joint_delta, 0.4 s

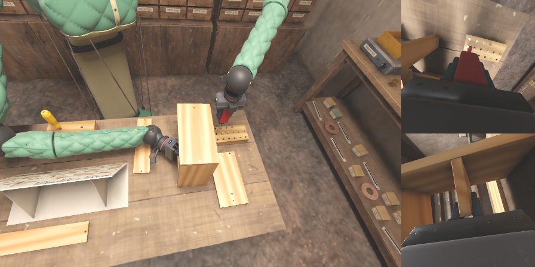R joints 37 30 -84 100 -58 -54 15, 734 47 118, 94 35 0, 0 0 -100, 16. L joints 75 56 -97 115 74 -77 37, 656 264 207, -2 1 -100, 42 91 0, 42. Torso joints 889. Base. Camera 950 -182 868, -35 39 -85, 58 80 13

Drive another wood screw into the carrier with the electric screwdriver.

R500500500499500501501484 L494498499497494506500490 B500500500
